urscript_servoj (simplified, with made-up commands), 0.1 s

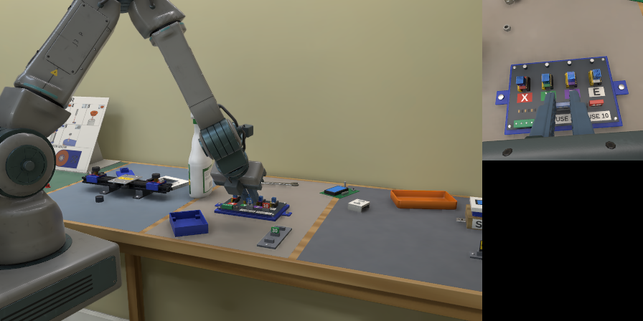R joints 7 32 -30 130 -68 -44 -142, 525 -180 46, 67 12 -73, 17 -99 0, 16. Torso joints 408. Base. Camera -357 -737 382, 81 53 -23, 55 -84 -1
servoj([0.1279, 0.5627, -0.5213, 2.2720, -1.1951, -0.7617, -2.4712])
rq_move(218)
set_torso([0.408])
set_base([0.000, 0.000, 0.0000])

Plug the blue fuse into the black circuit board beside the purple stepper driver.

servoj([0.1295, 0.5753, -0.5189, 2.2709, -1.1812, -0.7677, -2.4834])
rq_move(255)
set_base([0.000, 0.000, -0.0001])
